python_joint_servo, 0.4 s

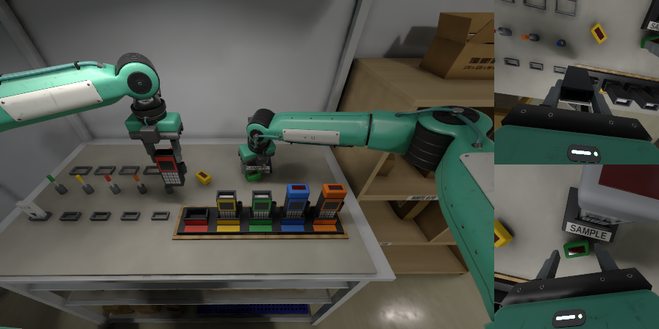R joints 94 15 -104 84 -95 67 -136, 663 22 77, 23 10 -97, 47 -88 1, 67. L joints 107 53 -95 112 102 -94 64, 526 248 225, 0 0 -100, 8 -100 0, 52. Torso joints 613. Base. Camera 139 8 570, 73 5 -68, 7 -100 0
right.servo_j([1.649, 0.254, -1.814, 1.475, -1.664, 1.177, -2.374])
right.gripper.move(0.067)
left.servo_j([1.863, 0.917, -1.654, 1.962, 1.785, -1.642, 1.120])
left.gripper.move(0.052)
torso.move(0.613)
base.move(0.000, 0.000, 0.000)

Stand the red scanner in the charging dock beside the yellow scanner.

right.servo_j([1.648, 0.253, -1.814, 1.474, -1.664, 1.177, -2.374])
left.servo_j([1.850, 0.843, -1.657, 2.124, 1.794, -1.578, 1.349])
left.gripper.move(0.041)
